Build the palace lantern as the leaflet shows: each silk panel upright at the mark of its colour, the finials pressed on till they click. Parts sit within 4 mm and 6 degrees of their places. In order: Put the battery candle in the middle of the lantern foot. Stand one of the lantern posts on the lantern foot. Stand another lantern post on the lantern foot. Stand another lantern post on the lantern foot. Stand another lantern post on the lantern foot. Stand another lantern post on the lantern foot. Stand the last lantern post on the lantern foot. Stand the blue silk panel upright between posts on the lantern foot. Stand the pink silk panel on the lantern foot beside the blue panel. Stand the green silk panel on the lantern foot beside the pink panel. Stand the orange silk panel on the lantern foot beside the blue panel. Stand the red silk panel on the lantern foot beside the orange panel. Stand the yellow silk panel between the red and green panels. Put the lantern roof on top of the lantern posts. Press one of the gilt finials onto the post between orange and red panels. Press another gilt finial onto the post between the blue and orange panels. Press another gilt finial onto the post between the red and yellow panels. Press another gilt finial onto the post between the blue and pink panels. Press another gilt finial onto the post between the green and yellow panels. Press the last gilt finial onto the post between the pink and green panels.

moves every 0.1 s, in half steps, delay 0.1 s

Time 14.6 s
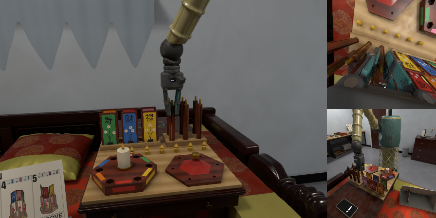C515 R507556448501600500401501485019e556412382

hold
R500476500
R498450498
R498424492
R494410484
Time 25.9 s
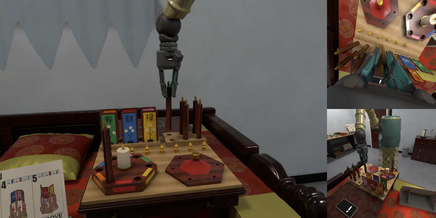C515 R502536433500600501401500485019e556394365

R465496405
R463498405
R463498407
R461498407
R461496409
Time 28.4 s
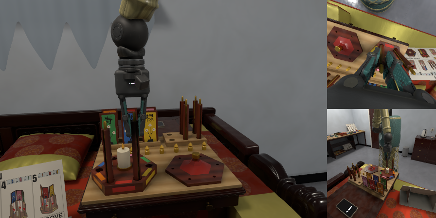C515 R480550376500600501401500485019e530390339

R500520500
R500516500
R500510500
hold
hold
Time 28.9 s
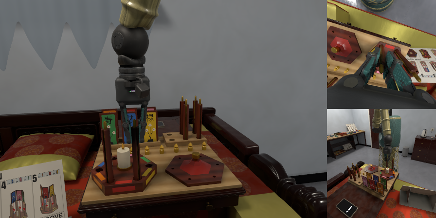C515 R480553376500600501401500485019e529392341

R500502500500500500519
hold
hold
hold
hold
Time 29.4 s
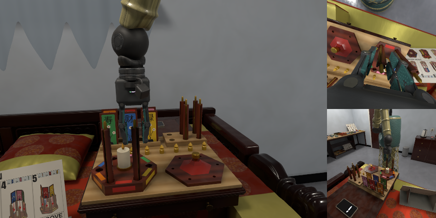C515 R480553376500600501401500485038e529392341

hold
hold
hold
hold
hold
R500476500
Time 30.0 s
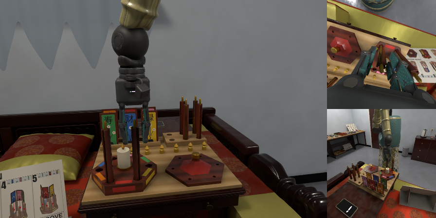C515 R480553376500600501401500485038e529392341

R500448500
R502422506
R503414518
R508438554500494500500
R515470588500490498500
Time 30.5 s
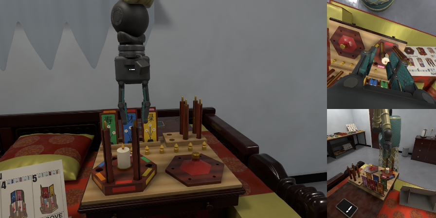C515 R480536380500600501401500485038e539383337

R529492603498490498500e542518569
R539498601498488500500
R551500594500488500500
R557498590502488500500
R557500588502488500500
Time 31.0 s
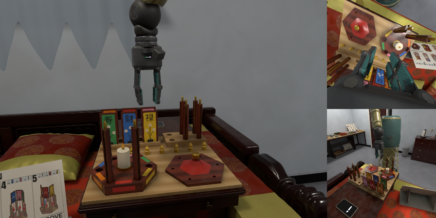C515 R490534407500600500404500474038e552388355

R559500588502488500500
R563500588502486500500
R564498584502486500500
R564498582500488498500e559522546
R564500582500488498500
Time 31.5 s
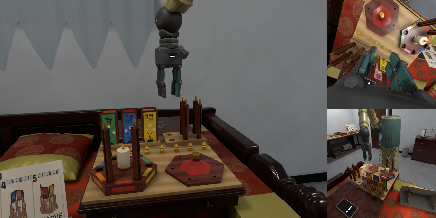C515 R507534431500600500408500461038e567394370

R564510582502490500500
R558518574502490500500
R539526549
R519528525
R508518508
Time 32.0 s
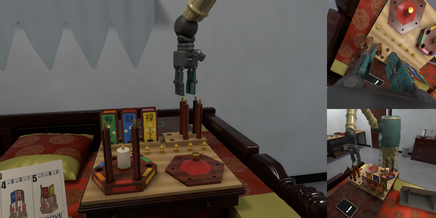C515 R520539450500600500411500454038e576402380

hold
hold
hold
hold
hold
hold
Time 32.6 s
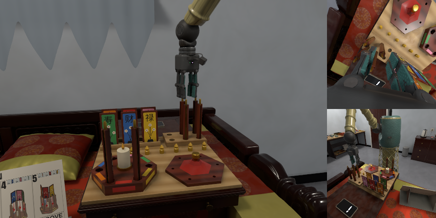C515 R521540450500600500411500454038e576402380

R498518498500496500500
R496538498
R496556500500498500500
R498560500500498500500
R500552498
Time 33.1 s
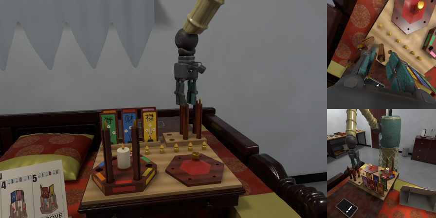C515 R521551450501600500412501452038e573408384

R500536500
R500516500
R500504498
hold
R500498498500500500472
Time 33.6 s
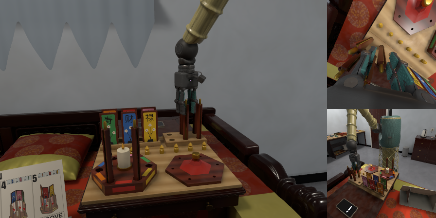C515 R521556450500600500412500452038e571411386

hold
R500500500
hold
hold
hold
R500476500
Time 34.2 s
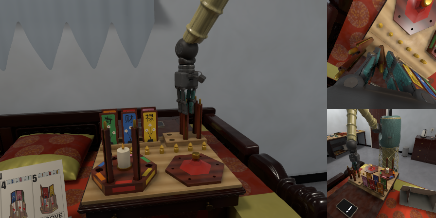C515 R521556450500600500412500452019e572411386

R498450498e520474485
R492422494500496500500e525460475
R484406490500492500500
R461416479500488500500
R435438464500482500500
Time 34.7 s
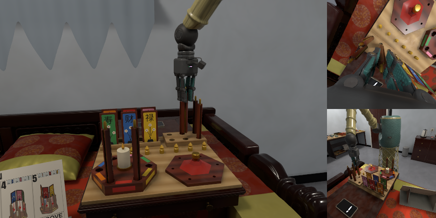C515 R518538448500600501414500448019e576401379

R419470456500478500500
R411494449500478500500
R412508445500478500500
R414510443500478500500e454508493
R416510440498478500500
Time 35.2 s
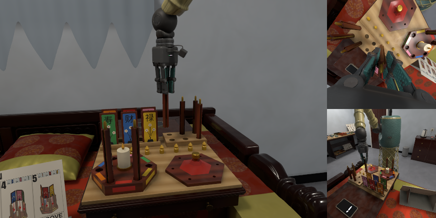C515 R496534435500600501427501432019e563399374

R418512438498478500500
R418512434500478502500
R420510432500478502500
R424508428500478500500
R426510428500478500500
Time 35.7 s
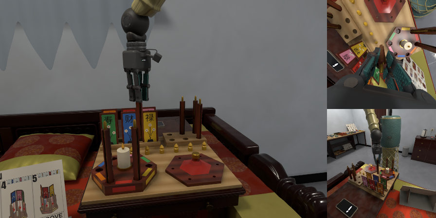C515 R473537416501600501443501418019e549401368

R428512424500478502500e458508483
R432512422500478502500
R436510424498480500500
R440508426498484500500
R454506443
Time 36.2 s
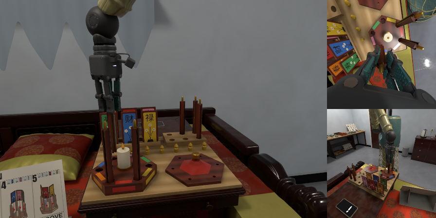C515 R455540395501600500461501408019e536402361

R471504463500496502500
R486502484
hold
R500498500
hold
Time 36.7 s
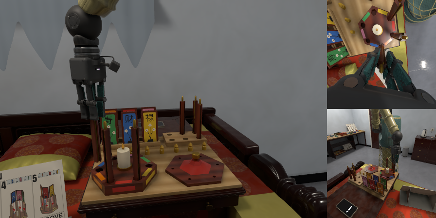C515 R449541388500600500464500407019e533403359

hold
hold
R500500500
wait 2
R502514500
R502530500
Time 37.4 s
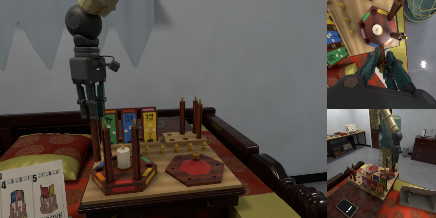C515 R449541388500600501464500407019e532403359

R500536500
R500534498
R502528498
R502522500
R500520500
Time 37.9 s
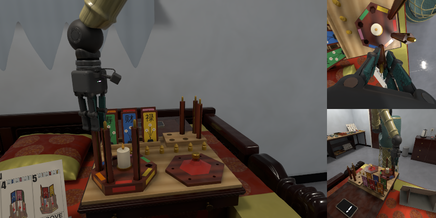C515 R450550388500600500464500407019e529408361

R500518500
R500510498
hold
hold
hold
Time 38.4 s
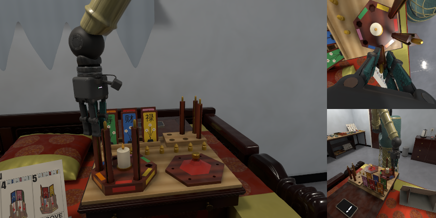C515 R450553388500600501464501407019e528409361

R500502500500500498519
hold
hold
hold
hold
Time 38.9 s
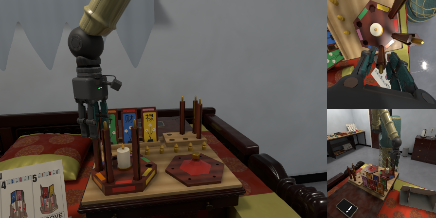C515 R450553388501600501464501407038e527409361

hold
R500476500
R500448500e528474497
R502422500
R508408506
R525416527498496500500
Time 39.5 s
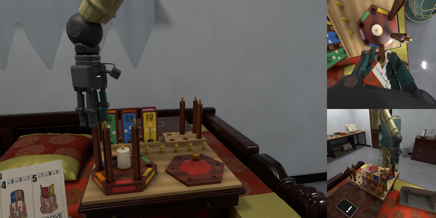C515 R450540388500600501464501407038e535401358

R547440549498494500500
R562470570500492500500
R570492576500490500500
R572502576500490498500
R570504576500490498500
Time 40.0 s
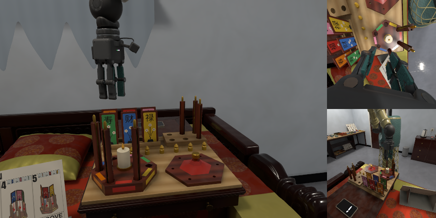C515 R465529404500600500471500404038e552398367

R570506576500488500500e563516546
R572506578500490500500e565518546
R572506578500490500500e561518538
R570504576502490500500e559520534
R570504574502490500500
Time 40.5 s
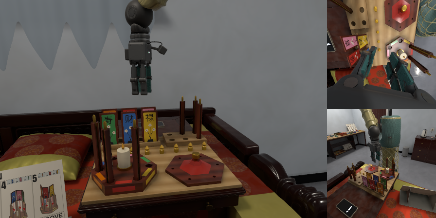C515 R484531426500600500481500402038e570403379

R572506576500490498500
R572506576500490498500
R572506578502490500500
R570506576502490500500
R570508572500490500500e551532529
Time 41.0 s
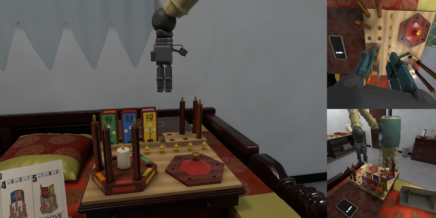C515 R503533448500600500491500400038e584410388

R568516572500490500500e547536529
R562524566502492500500e537536527
R541530543e519530521
R519528521e506522514
R506516506500500498500
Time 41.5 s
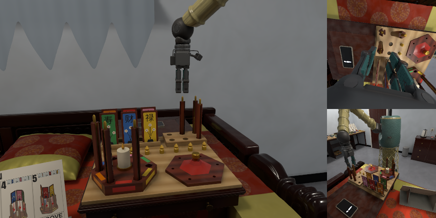C515 R518539465499600500497500400038e593419395

R500504500
hold
hold
hold
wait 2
R498518498
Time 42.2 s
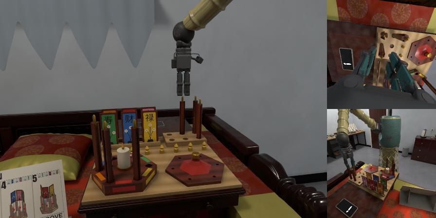C515 R518540465500600500497500400038e593420395

R498538498500498500500
R498556498
R498562498
R498552498
R498534500
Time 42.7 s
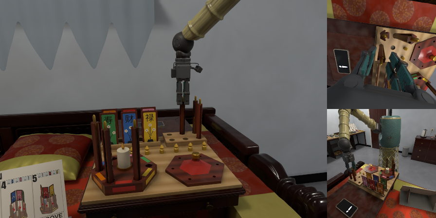C515 R518553465500600500498500400038e589426399

R500516500
hold
R500498498
R500498498502500500472
hold
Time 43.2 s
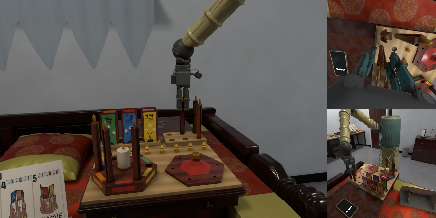C515 R518556465500600500498500400038e588427399

R500498498500500500500
hold
R500500500
hold
hold
R498478500
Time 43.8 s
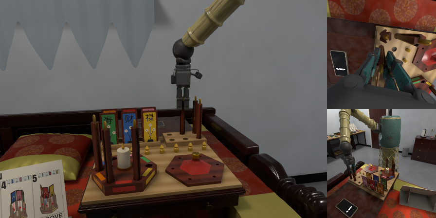C515 R518556465500600500498500400019e588427399

R498452498
R496424494500496500500e523466483
R494412484500492500500
R483418465500486500500
R472436441498478500500
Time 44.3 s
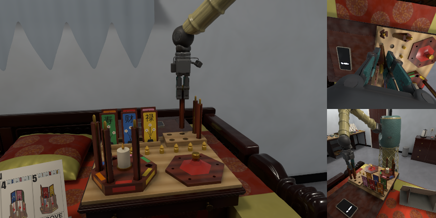C515 R517539463500600501503501400019e593417393

R462464425500476498500
R458492415500476498500
R459508411498474500500e490482486
R459512411498474500500e490486490
R459512411498476500500
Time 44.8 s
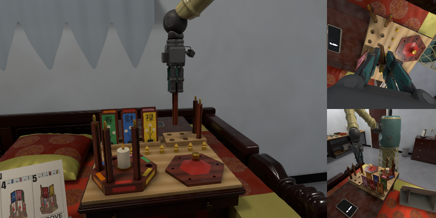C515 R507534440500600501526501404019e591409387

R457512411500476500500
R457512411500474500500
R457512411498474502500
R459512411498476500500
R459512413500476500500e468494489
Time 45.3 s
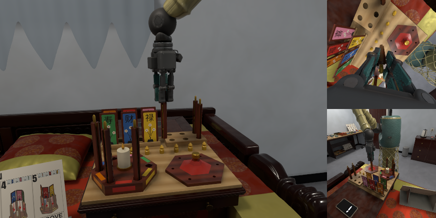C515 R496538415500600501549500413019e582404383

R457512413500478500500e468496491
R460510419498480500500e464494489
R472508439498488500500
R481506459
R493502480
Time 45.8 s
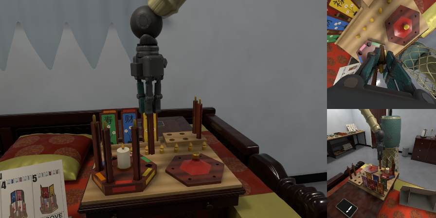C515 R487541394501600501563500422019e573402379

R498500496
hold
hold
hold
hold
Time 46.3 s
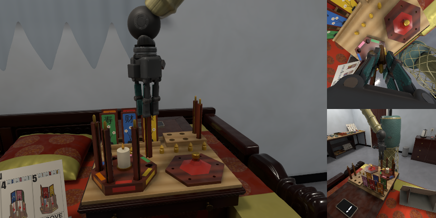C515 R486541393500600500562500422019e573402379

hold
R498514500
R498530500
R498536500
R498532498
R500526498
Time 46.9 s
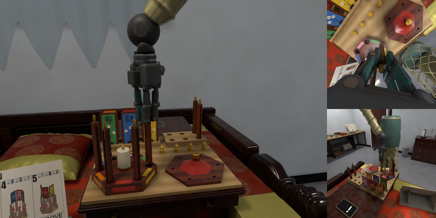C515 R486548393501600500562500422019e568405381

R500522498
R498520500
R500518500
R500510500
R500502500500500502500
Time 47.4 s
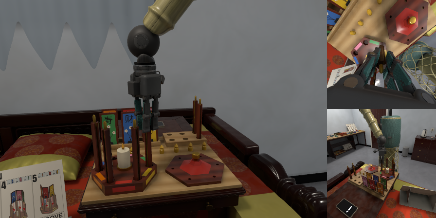C515 R486553393501600500562500422019e566407381

hold
hold
R500502498500500500519
hold
hold
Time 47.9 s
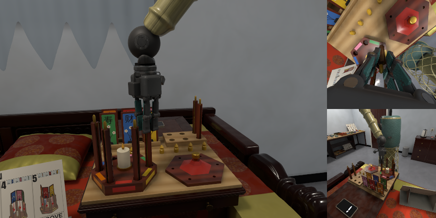C515 R486553393500600500562500422025e566407382

hold
hold
hold
hold
R498474500
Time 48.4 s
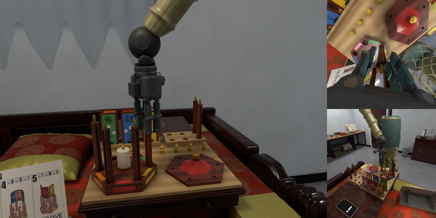C515 R486554393500600500562500422038e566407382

R500446502
R508422508e550470487
R517416519e564472490
R539438545500506500500e568484500
R560470570500512500500
